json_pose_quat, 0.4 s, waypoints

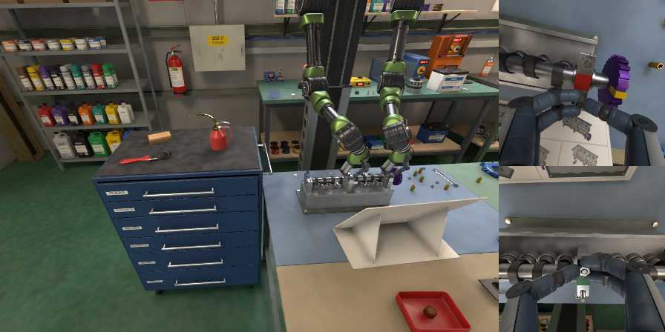R 538 -80 154, -1 -1 -100, 12 -99 1, 2, tips 0 -10 128, 12 7 130, -12 11 131. L 538 107 154, -1 -2 -100, -11 99 -2, 2, tips 0 10 128, 12 -11 130, -12 -8 130. Base. Camera 1370 -577 802, -83 4 -56, 6 100 -2
{"right": {"position": [0.538, -0.080, 0.154], "rotation": [0.005, 0.998, 0.059, -0.003], "gripper": 0.002, "thumb": [0.000, -0.010, 0.128], "index": [0.012, 0.007, 0.130], "middle": [-0.012, 0.011, 0.131]}, "left": {"position": [0.538, 0.107, 0.154], "rotation": [0.005, 0.053, -0.999, 0.009], "gripper": 0.002, "thumb": [0.000, 0.010, 0.128], "index": [0.012, -0.011, 0.130], "middle": [-0.012, -0.008, 0.130]}, "base": [0.000, 0.000, 0.000]}

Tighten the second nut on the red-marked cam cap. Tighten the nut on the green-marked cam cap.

{"right": {"position": [0.540, -0.079, 0.154], "rotation": [-0.001, 0.907, -0.422, -0.003], "gripper": 0.000, "thumb": [0.000, -0.003, 0.124], "index": [0.012, 0.002, 0.127], "middle": [-0.012, 0.002, 0.126]}, "left": {"position": [0.540, 0.105, 0.153], "rotation": [0.000, -0.423, -0.906, 0.003], "gripper": 0.000, "thumb": [0.000, 0.003, 0.124], "index": [0.012, -0.002, 0.126], "middle": [-0.012, -0.004, 0.127]}, "base": [-0.001, 0.000, 0.000]}
